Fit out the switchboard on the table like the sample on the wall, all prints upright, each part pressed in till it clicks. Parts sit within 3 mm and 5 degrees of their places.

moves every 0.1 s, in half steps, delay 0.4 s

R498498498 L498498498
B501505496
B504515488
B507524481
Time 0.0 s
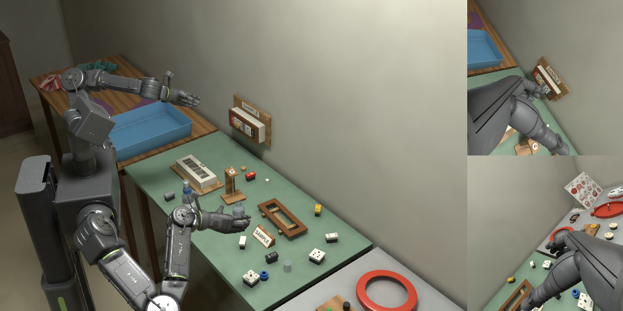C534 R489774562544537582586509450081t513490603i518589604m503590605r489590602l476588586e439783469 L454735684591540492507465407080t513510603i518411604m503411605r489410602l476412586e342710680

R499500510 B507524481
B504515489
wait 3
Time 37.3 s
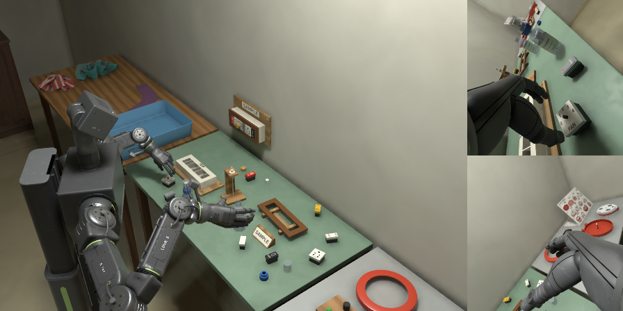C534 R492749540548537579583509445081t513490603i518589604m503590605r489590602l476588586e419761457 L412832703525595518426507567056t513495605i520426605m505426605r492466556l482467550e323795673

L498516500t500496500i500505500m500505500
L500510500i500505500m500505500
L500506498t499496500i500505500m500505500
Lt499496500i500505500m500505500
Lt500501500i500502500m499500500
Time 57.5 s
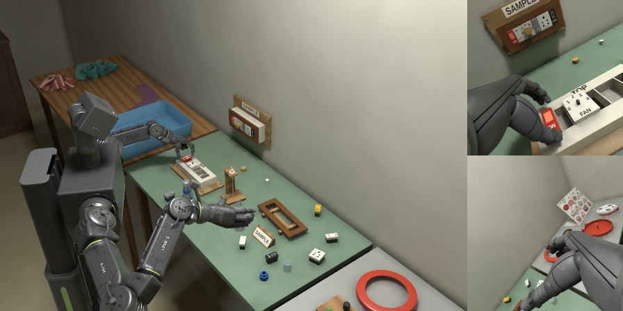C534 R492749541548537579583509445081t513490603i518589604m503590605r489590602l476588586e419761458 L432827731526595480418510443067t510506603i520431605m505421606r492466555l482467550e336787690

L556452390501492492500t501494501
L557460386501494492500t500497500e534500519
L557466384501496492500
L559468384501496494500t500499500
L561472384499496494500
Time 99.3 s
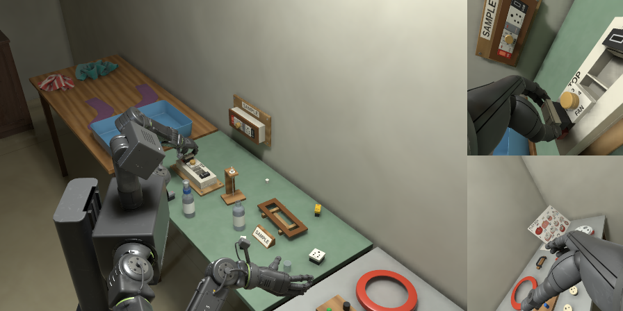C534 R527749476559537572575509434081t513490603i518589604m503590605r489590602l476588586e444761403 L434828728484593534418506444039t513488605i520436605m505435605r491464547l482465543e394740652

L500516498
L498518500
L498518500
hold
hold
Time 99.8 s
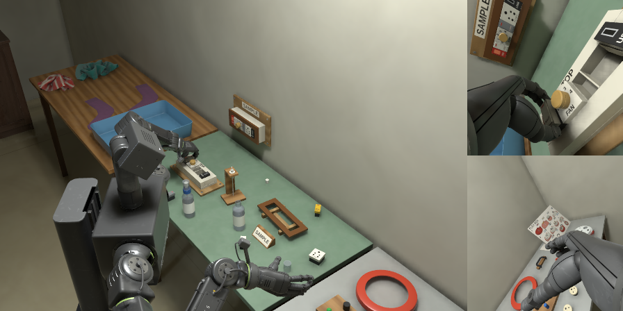C534 R527749475559537572575509434081t513490603i518589604m503590605r489590602l476588586e444761403 L434832728484593534418507444039t511488604i520436605m505435605r491464547l482465543e393744653

hold
L498504500t503482497i499509499m500510497
Lt501494500i500503500m500503500
L500502500t500501500i500499500m500499500
L500500500t500501500i500499500m500499500
Lt500501500i500498500m500498500
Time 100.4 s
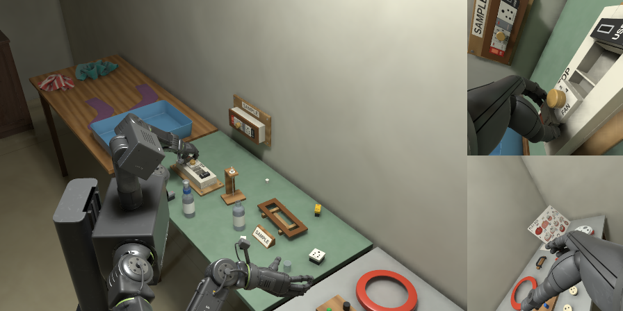C534 R527749475559537572575509434081t513490603i518589604m503590605r489590602l476588586e444761403 L434833728484593534418507443039t511488604i519436605m505435605r491464547l482465543e393746653

L498498500t500502500i500498500m500498500
L498496500t501505500i500495500m500495500r500501501l500500501
L498492498i500495500m500495500l501502502
L496482500495500492500t502503500r500501505l500501504
L492470501491500487500t502496500i500503500m501504500r500501508l501501507
L490470501489500485500t501490500i500510500m501510500
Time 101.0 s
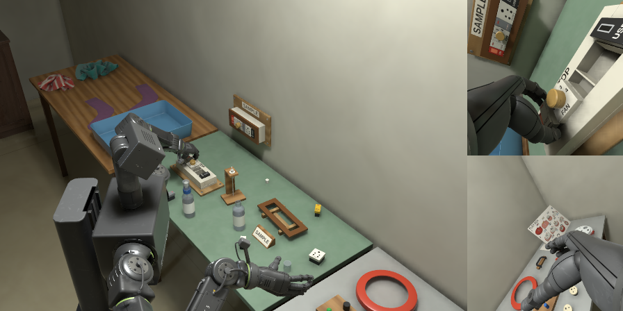C534 R527749476559537572575509434081t513490603i518589604m503590605r489590602l476588586e444761403 L434834728484593534418506444046t510491604i519433605m505432606r491464547l482465543e393745653

L494476501491500489500t501488500i500512500m500512500
Lt500488500i500511500m500511500l500500501
L498496500t500491500i500505500m500506500
Lt500497500i500503500m500504500
L498502498t500501500
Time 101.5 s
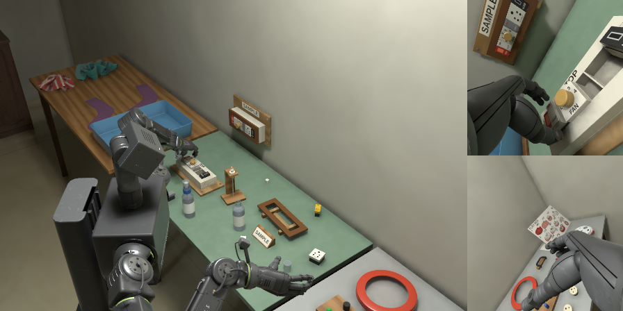C534 R527748476559537572575509434081t513490603i518589604m503590605r489590602l476588586e444761403 L433830728489595530418509443045t512490605i519433605m505433606r491466554l482467549e397740653

Lt500495498i500505499m500504498r500500499l500500499
L498502498t500498500i500501500m500500499r501500500l501500500
L498508498t500494499i500503499m500502499r500500499l500500499
L500514498t500501501i500498500m500498501r500500501l501500500
L500520500
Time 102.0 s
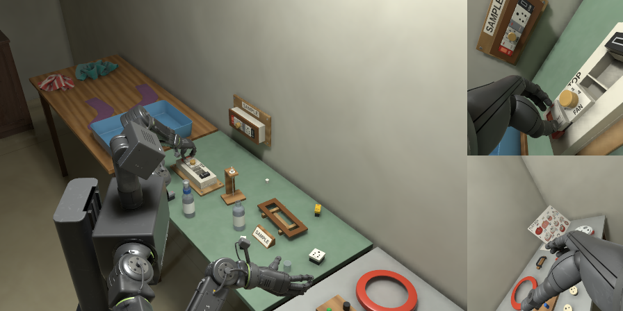C534 R527749476559537572575509434081t513490603i518589604m503590605r489590602l476588586e444761403 L433829729492596528418509443023t513480605i519443605m505444606r491466556l482467550e399738654

L500528500i501499501
L500534502498500500500i501499501
L502536504
Li502499501
Lt502502501i502498501
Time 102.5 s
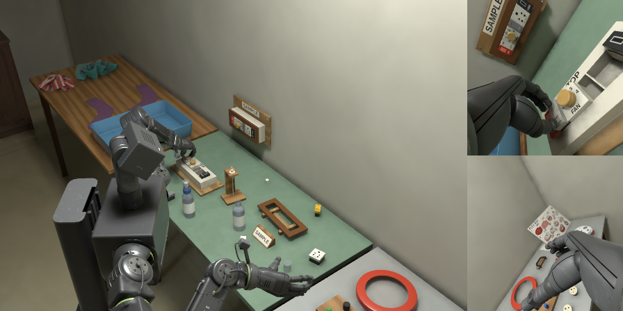C534 R527749475559537572575509434081t513490603i518589604m503590605r489590602l476588586e444761403 L433830728492596528419510443019t512476604i519445604m505444605r492466556l483467550e398740654

Lt502502501
Li503497501
Lt503503501
hold
Li503497502e517506506
Lt503504501e525502508
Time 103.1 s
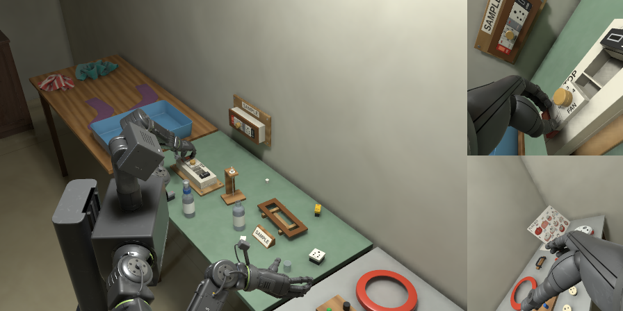C534 R527749474559537572575509434081t513490603i518589604m503590605r489590602l476588586e444761403 L433831728492596528419510442019t511476604i519445605m505444605r492466556l483467550e399742654

Le535498509
Le541498510
Li503495501e545498510
Le545500510
Le549502509
Li503494501e551504509
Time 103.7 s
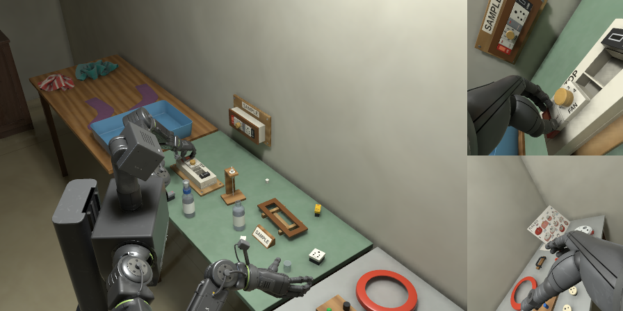C534 R527749475559537572575509434081t513490603i518589604m503590605r489590602l476588586e444761403 L433831728493596528419511443020t512477605i520446605m505444605r492466556l483467550e403739655

Lt503503501e551508509
Li502494502e549510507
Le545512506
L500526502e543516506
L500518500t503508500i502489501m500496500e536508503
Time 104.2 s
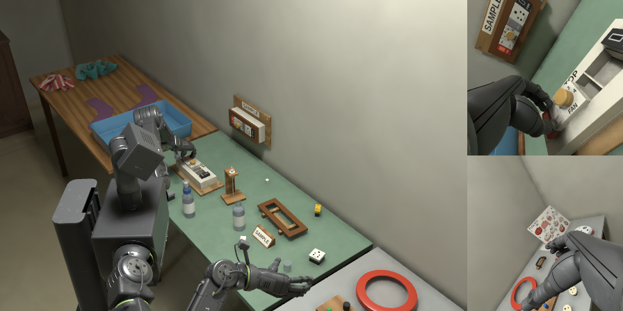C534 R527749475559537572575509434081t513490603i518589604m503590605r489590602l476588586e444761403 L433831728493596528419511443020t512477605i521445605m505444605r492466556l483467550e413737656

L500496500t503514499i502481500m500491500e524492500
L499466494496504500500t504522499i503473499m500486500e515464491
L496424484494510499500t502520499i500476498m500486500
L492396463492516497500t498508500i498494500
L489396431490518497500t497500501i497504501
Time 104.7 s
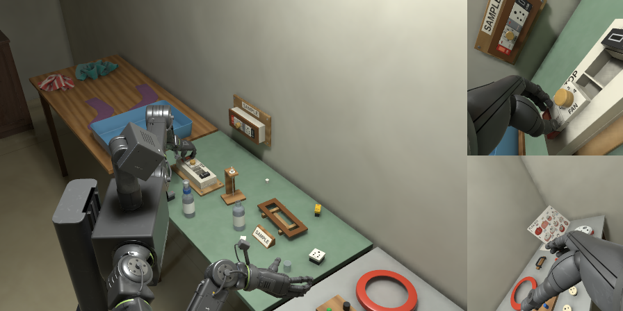C534 R527749475559537572575509434081t513490603i518589604m503590605r489590602l476588586e444761403 L433831728492596528419510443023t513479604i520445605m505442605r492466556l483467550e422736657

L483416405490516499500t498496501
L475446388492510499500t499497500i499504500
L464472379
L456494374498498502500e484440459
L450510374502492504500e487456467
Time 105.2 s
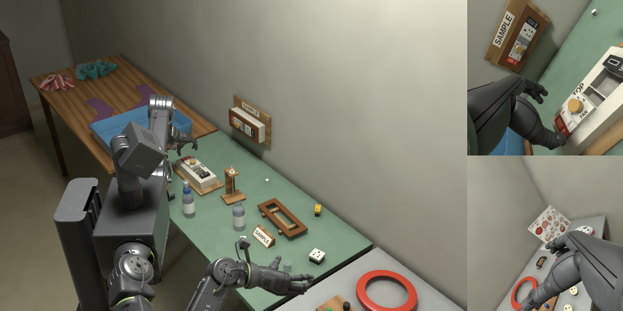C534 R527748476559537572575509434081t513490603i518589604m503590605r489590602l476588586e444761403 L432814720496597524414508450060t513498605i520423605m505426605r492466556l483467550e423718650

L448526376505486506500
L451544386509482507500
L459564405511478507500
L467576429509478507500
L478576456505486506500
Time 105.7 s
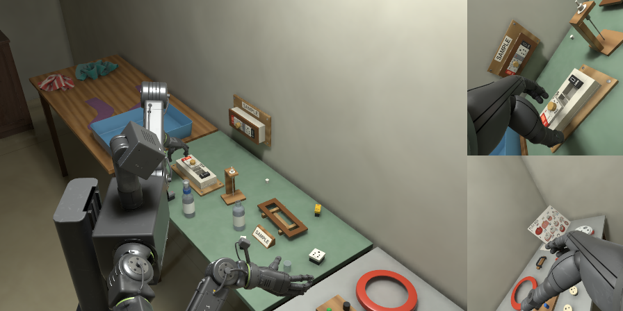C534 R527748476559537572575509434081t513490603i518589604m503590605r489590602l476588586e444761403 L424811694495597523414507450057t513495604i520426605m505426605r492466556l483467550e419705642

L488562477502494504500
L495544490
L498526496
hold
hold
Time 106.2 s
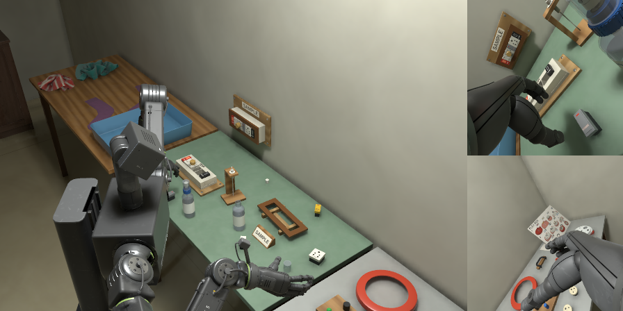C534 R527749476559537572575509434081t513490603i518589604m503590605r489590602l476588586e444761403 L416823677488595528421508439057t513495604i520426605m505426605r492466556l483467550e419712647

hold
hold
hold
L498500500
hold
L498500500
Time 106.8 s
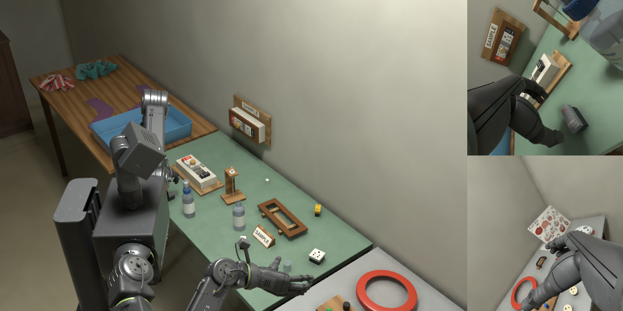C534 R527749476559537572575509434081t513490603i518589604m503590605r489590602l476588586e444761403 L416830676487595529421507439057t513495604i520426605m505426605r492466556l483467550e418718650

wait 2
L498512500
L500526500
L500542500
L500548498t500498500i500502500m500502500
L500544498t500494500i500503500m500503500r500500499
L498532498t500498500i500502500m500502500
L498522500t500495500i500505500m500505500
L498516498t500496500i500505500m500505500
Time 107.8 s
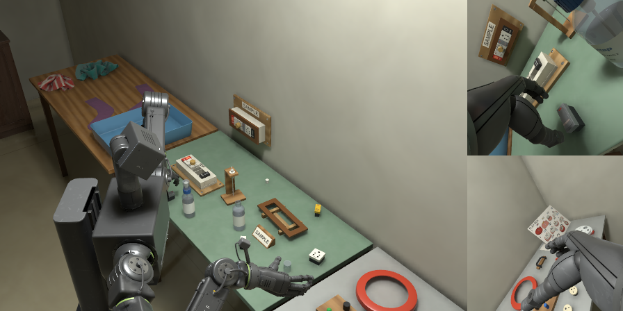C534 R527749476559537572575509434081t513490603i518589604m503590605r489590602l476588586e444761403 L416834677487595529421507439057t513495604i520426605m505426605r492466556l483467550e418722652

L500512498t500495500i500505500m500505500
Lt500496500i500505500m500505500
Lt500501500i500505500m500501500
L498500500t500497500i500501500m500502500
Lt501487499i500504500m500505499r500500499l500500499
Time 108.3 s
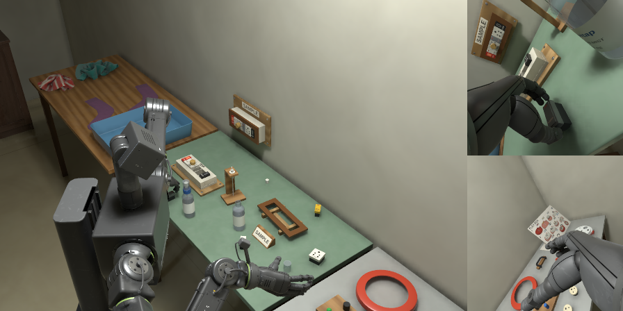C534 R527749476559537572575509434081t513490603i518589604m503590605r489590602l476588586e444761403 L416841677487595529421507439046t513490605i520431605m505431605r492466555l483467550e418729655

Lt502478496i499508499m500509498r500500497l500500498
Lt502476495i499510498m500511497
L500498500t502476495i499513498m499513497l500500498
L502482504r500500498l500500498
L507464511r500500498
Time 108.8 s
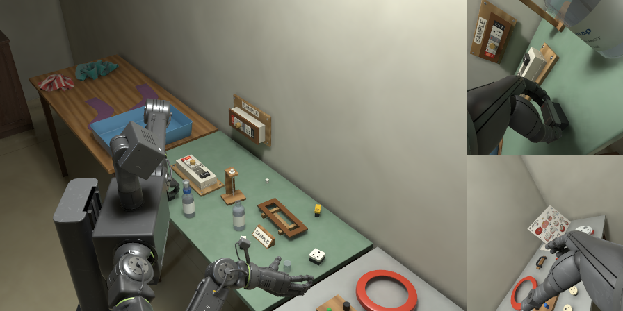C534 R527749476559537572575509434081t513490603i518589604m503590605r489590602l476588586e444761403 L416842676487595529421507439041t512488605i520434605m505434605r492466555l483467549e418730655

L521446530t502476494i499512498r500500498l501499498
L537440553500502500500
L551442573r500500498l500499498
L561452587500504500500
L567462594500504500500
